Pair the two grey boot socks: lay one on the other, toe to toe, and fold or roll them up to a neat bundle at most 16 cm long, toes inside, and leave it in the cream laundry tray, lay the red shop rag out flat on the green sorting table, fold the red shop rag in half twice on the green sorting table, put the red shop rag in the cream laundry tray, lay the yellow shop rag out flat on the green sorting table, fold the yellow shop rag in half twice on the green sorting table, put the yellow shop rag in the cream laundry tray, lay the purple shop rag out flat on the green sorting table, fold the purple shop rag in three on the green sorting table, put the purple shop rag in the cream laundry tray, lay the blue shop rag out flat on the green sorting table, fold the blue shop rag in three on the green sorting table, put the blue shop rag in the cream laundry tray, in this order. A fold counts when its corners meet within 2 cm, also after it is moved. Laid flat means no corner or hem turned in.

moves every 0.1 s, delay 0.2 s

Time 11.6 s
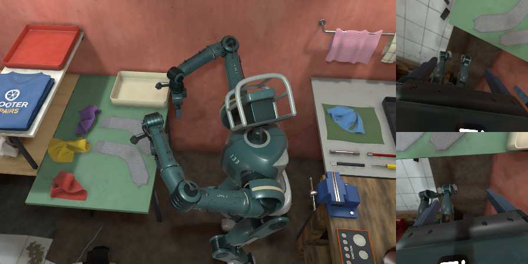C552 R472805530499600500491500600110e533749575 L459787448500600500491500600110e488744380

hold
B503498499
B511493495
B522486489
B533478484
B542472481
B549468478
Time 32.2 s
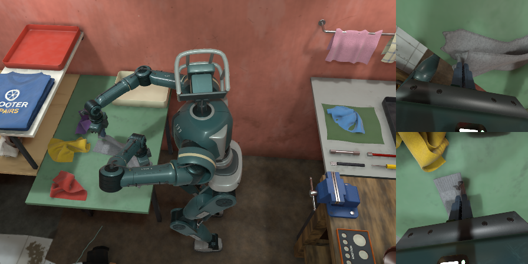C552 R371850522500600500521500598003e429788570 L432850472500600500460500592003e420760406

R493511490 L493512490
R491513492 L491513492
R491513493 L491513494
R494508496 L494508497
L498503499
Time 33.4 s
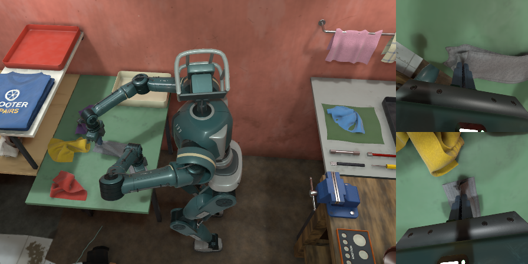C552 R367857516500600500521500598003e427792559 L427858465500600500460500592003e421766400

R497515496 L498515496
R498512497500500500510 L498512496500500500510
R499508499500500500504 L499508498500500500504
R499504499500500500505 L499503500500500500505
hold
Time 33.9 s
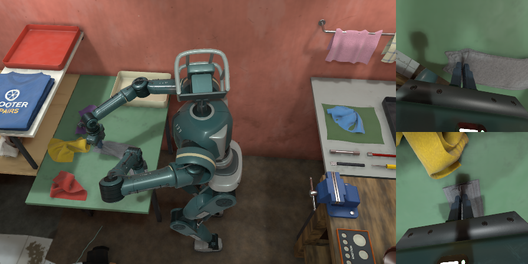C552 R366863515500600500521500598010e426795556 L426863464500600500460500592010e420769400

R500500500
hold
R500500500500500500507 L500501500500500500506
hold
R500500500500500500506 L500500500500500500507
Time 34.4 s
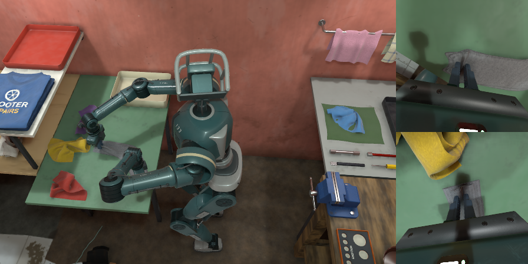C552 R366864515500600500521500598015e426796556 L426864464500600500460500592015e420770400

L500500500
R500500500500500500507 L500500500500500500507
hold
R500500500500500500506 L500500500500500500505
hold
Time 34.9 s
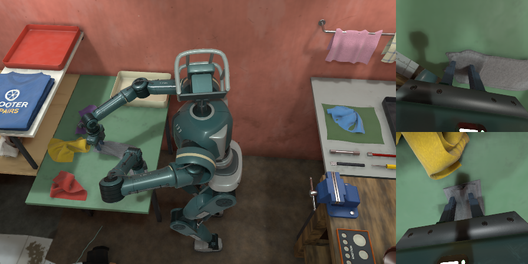C552 R366864515500600500521500598030e426796556 L426864464500600500460500592030e420770400

hold
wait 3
R500495500 L500495500500500500503e501493500
R500489500500500500504 L500489500500500500505
R500485500 L500485500
R500486500e499489502 L500486500
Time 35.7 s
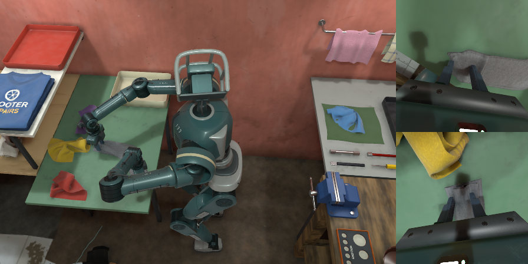C552 R365862515500600500521500598036e426795556 L426862464500600500460500592040e420769400

R500491500 L500491500
hold
hold
hold
hold
hold
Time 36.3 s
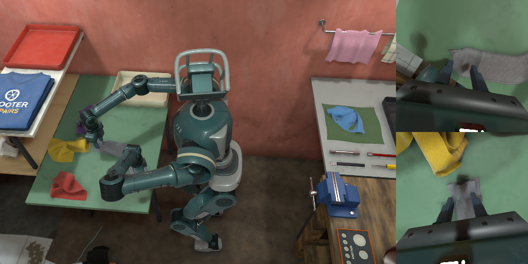C552 R366857515500600500521500598040e426792557 L426858464500600500460500592040e421765399

L500506500
L500511500
L500513500
L499511500
L500508500
L500506500
L500505500
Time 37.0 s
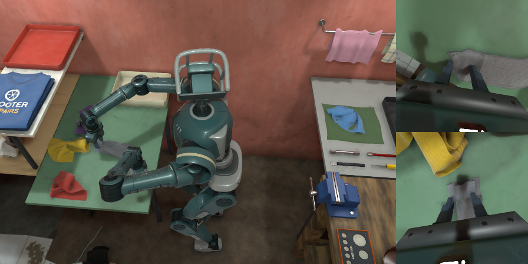C552 R366858515500600500521500598040e426792557 L426862464500600500460500592040e420768400

L500505500
hold
hold
hold
hold
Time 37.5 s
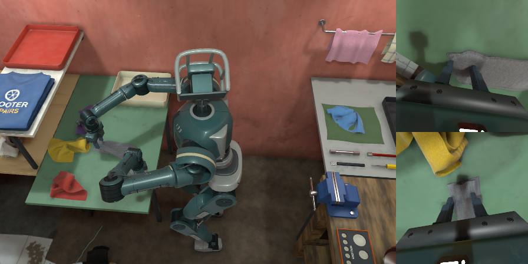C552 R366857515500600500521500598040e426792557 L426864464500600500460500592040e420769400

hold
L500503500500500500495
hold
hold
L501503499499500499497
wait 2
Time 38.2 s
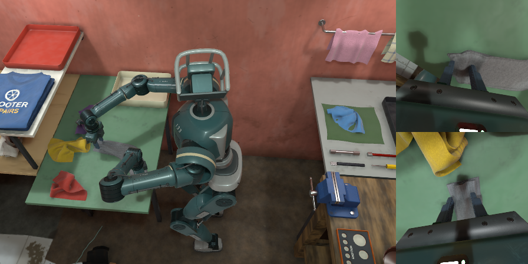C552 R366858515500600500521500598040e426792557 L426864464499600501460499592032e420770400

L501503499500500500497
hold
hold
L501503498499500499495
hold
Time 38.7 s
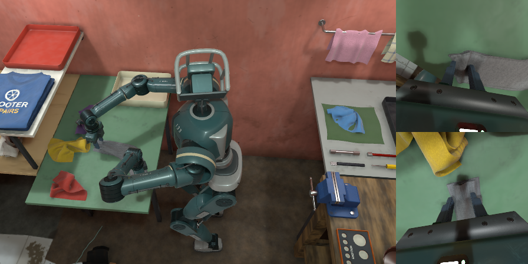C552 R366858515500600500521500598040e426792557 L426864464499600501460499592030e420770400

hold
L501503499499500500495
hold
L501503498499500499497
L501503498499500499494
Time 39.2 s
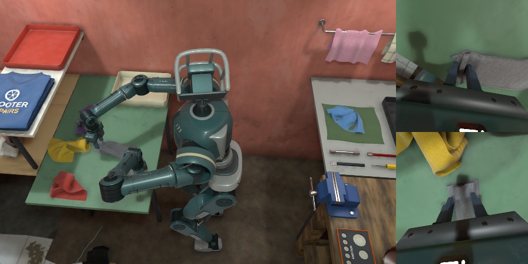C552 R366857515500600500521500598040e426792557 L426864464499600501460499592020e420770400

hold
L501503499500500500495
hold
hold
L501503499499500499497
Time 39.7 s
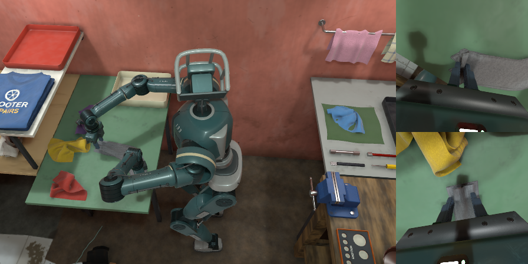C552 R366858515500600500521500598040e426792557 L426864464499600501460499592010e420770400

hold
hold
L501503498499500500495
hold
L500503499
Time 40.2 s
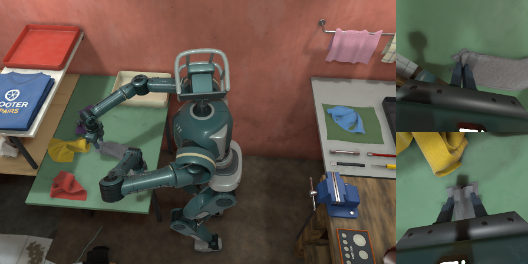C552 R366857515500600500521500598040e426792557 L426864464500600501460499592004e420770400

hold
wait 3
R504492508500496500500 L500497500
R508484515500492500500 L499492502
R509480518500491500500 L499488504
R510481517500491500500 L498487505
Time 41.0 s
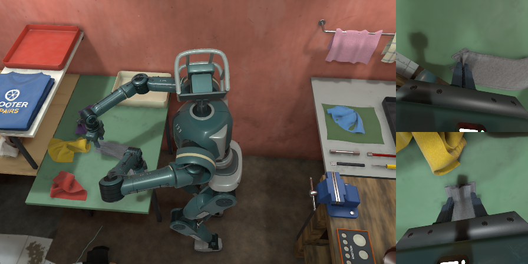C552 R367855517500600500517500598040e426791559 L426863464500600500460500592003e420769401

R510482517500491500500 L498489504
R511483517500490500500 L498491504e501492502
R512485516498489501500 L499492504500499499500e500493504
R512486516497487503500 L499493504499499499500
R512486516496486504500 L498495505497500499500
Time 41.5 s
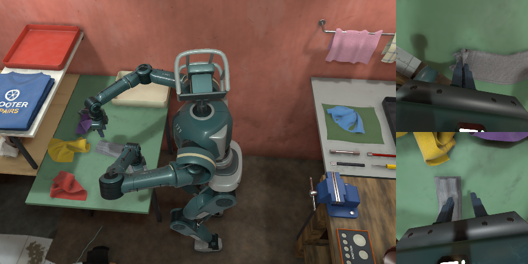C552 R372846526499600500499500600040e430787571 L425857467500600500460500592003e421766401

R512488516495486504500 L498497505497500498500
R513487516495486504500 L498496504497500498500
R513487515495486504500 L498495504497500499500
R513487515495485504500 L498495505497500499500
R514489515495485504500 L498496505497500499500
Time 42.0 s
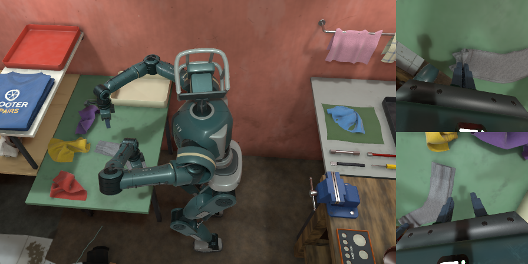C552 R379838535492599491474507596040e439784587 L424855469503600495460505591003e420764405

R514489515495486504500 L498497504497500499500
R514489515495486504500 L498497504497500499500
R515489514494486504500 L498497505497500498500
R516491514494485504500 L499498505497500498500
R516491515495485504500 L498498505497500499500
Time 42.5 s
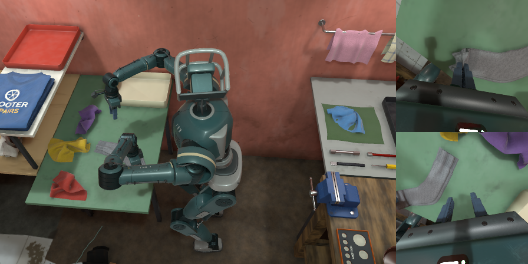C552 R386832543488597479448512585040e450784599 L423853471505599490460511591003e419763410

R516491514495486504500 L498498505497500499500
R516492513495486504500 L498498504497500499500
R516493514495485505500 L498499504497500498500
R517494514495485505500 L498499505497500498500
R516494513495487504500 L498500505497500499500
